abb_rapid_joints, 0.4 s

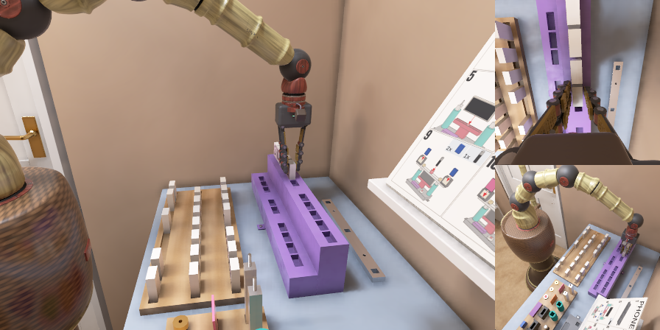R joints -3 42 20 61 0 56 -77, 767 36 965, 0 0 -100, 98 -18 0, 25. Torso joints 274. Base. Camera 395 -714 1303, 28 88 -38, 95 -31 -2
MoveAbsJ [-2.6,42.3,19.9,61.5,0.3,56.3,-77.2], vmax, fine, tool0;
g_MoveTo 25.2;
Set_torso [274.1];
Set_base [0.0,0.0,0.0];

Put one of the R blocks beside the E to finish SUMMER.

MoveAbsJ [-2.4,39.6,19.2,62.5,0.3,58.7,-77.4], vmax, fine, tool0;
